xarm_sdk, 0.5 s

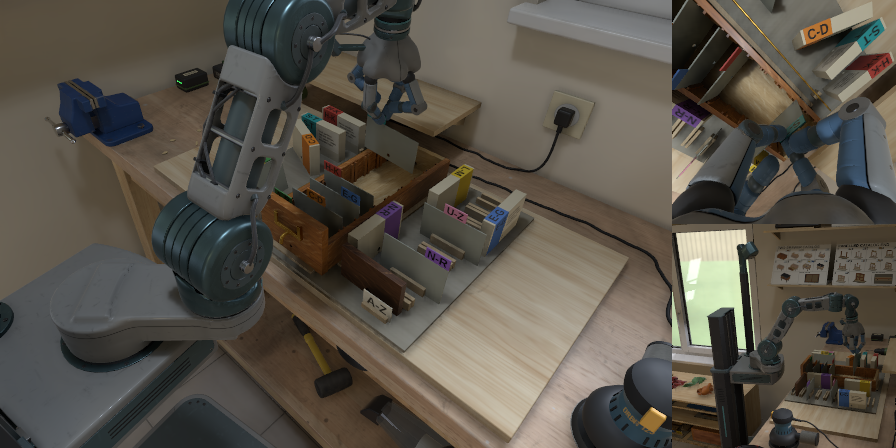R 606 -124 197, 11 6 -99, 98 -16 10, 0, tips 0 -8 157, 21 0 124, 0 8 157, -21 0 124. Base. Camera -105 -494 604, 63 42 -65, 57 -82 2
arm.set_servo_cartesian([606.3, -123.8, 196.7, 174.3, -4.5, 81.3])
arm.set_gripper_position(0)
arm.move_thumb(0.0, -8.3, 156.8)
arm.move_index(20.8, 0.0, 124.2)
arm.move_middle(0.0, 8.2, 156.5)
arm.move_ring(-20.8, 0.0, 124.2)
base.move(0.0, 0.0, 0.0)

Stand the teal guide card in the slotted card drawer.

arm.set_servo_cartesian([606.0, -131.6, 179.4, 174.4, -4.5, 80.8])
arm.move_thumb(0.0, -2.9, 154.0)
arm.move_index(20.8, 0.0, 124.8)
arm.move_middle(0.0, 0.2, 151.9)
arm.move_ring(-20.8, 0.0, 124.8)
